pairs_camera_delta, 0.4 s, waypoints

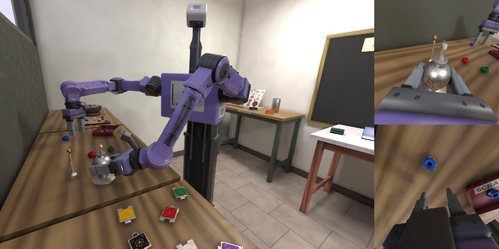R -571 36 875, -4 96 26, 18 -25 95, 48. L -287 134 563, -96 18 20, 15 -25 95, 59. Base. Camera 343, 4 -96 -26

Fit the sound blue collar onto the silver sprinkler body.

R: position x=-69 y=+5 z=+10 rotation rx=+0.0 ry=+0.0 rz=+0.2 | L: position x=+0 y=+0 z=+0 grip=-10 | base forward=+0 left=+0 turn_left=+0.0
